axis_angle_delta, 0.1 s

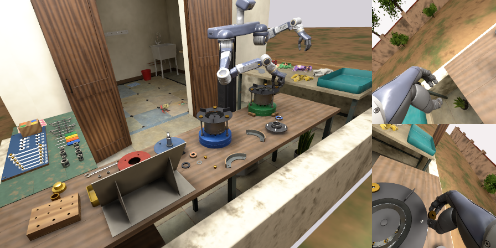R 464 -62 237, -2 0 -100, 50 86 -1, 17, tips 15 30 124, 24 61 125, 5 62 124, -10 43 56, -22 42 51. L 370 410 422, 0 0 -100, -100 9 0, 38, tips 15 -20 124, 24 -73 126, 6 -73 126, -10 -40 66, -21 -39 60. Base. Camera 1337 -1450 782, -75 47 -47, 57 81 -9

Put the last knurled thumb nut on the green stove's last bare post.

right position: -0.5 -0.1 -0.5; rotation: 0.40 -0.92 0.00 0.6; gripper: 0.2; thumb: 0.1 1.3 -0.3; index: -0.1 -0.7 -0.2; middle: 0.1 -0.5 -0.2; ring: 0.0 0.0 0.0; little: 0.1 0.0 0.0
left position: 0.0 0.0 0.0; rotation: 0.93 -0.37 -0.02 0.1; gripper: 3.8; thumb: 0.0 0.0 0.0; index: 0.0 0.0 0.0; middle: 0.0 0.0 0.0; ring: 0.0 0.0 0.0; little: -0.1 0.0 0.0
base: 0.0 0.0 0.0
